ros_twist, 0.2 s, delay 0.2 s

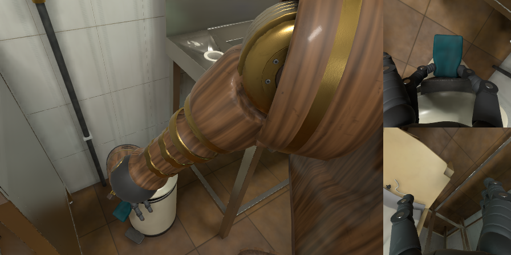R 661 -452 676, 0 0 -100, 0 100 0, 126, tips 0 -75 145, 23 74 147, 0 74 147, -23 74 147. L 221 604 350, -17 6 -98, 36 93 0, 38, tips 0 28 145, 23 -100 132, 0 -28 148, -23 -100 132. Camera -194 294 1231, 71 13 -69, 23 -97 6

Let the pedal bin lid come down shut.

right_twist: {linear: {x: 0.000, y: 0.000, z: 0.000}, angular: {x: 0.00, y: 0.00, z: 0.00}}
right_gripper: {position: 0.126}
right_thumb: {thumb_x: 0.000, thumb_y: 0.000, thumb_z: 0.000}
right_index: {index_x: 0.000, index_y: 0.000, index_z: 0.000}
right_middle: {middle_x: 0.000, middle_y: 0.000, middle_z: 0.000}
right_ring: {ring_x: 0.000, ring_y: 0.000, ring_z: 0.000}
left_twist: {linear: {x: 0.078, y: -0.023, z: 0.180}, angular: {x: -0.12, y: -0.30, z: 0.00}}
left_gripper: {position: 0.019}
left_thumb: {thumb_x: 0.000, thumb_y: -0.008, thumb_z: -0.003}
left_index: {index_x: 0.000, index_y: 0.000, index_z: 0.000}
left_middle: {middle_x: 0.000, middle_y: 0.000, middle_z: 0.000}
left_ring: {ring_x: 0.000, ring_y: 0.000, ring_z: 0.000}
